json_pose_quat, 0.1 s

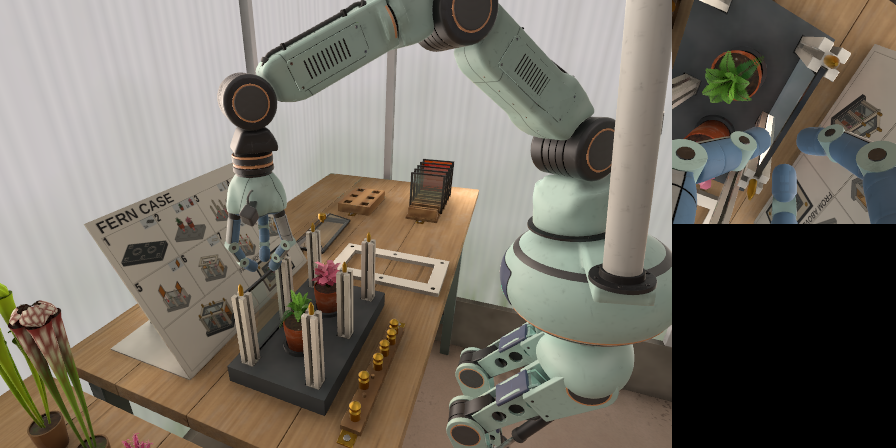R 435 419 187, 0 2 -100, 100 -3 0, 22, tips 0 -19 146, 16 10 146, -17 10 146. Base. Camera 99 879 504, 37 -83 -42, -92 -40 -2
{"arm": {"position": [0.435, 0.419, 0.187], "rotation": [0.008, -0.719, -0.695, -0.005], "gripper": 0.022, "thumb": [0.000, -0.019, 0.146], "index": [0.016, 0.010, 0.146], "middle": [-0.017, 0.010, 0.146]}, "base": [0.000, 0.000, 0.000]}

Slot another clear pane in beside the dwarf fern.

{"arm": {"position": [0.427, 0.381, 0.210], "rotation": [0.009, -0.746, -0.666, -0.001], "gripper": 0.023, "index": [0.016, 0.010, 0.147]}}
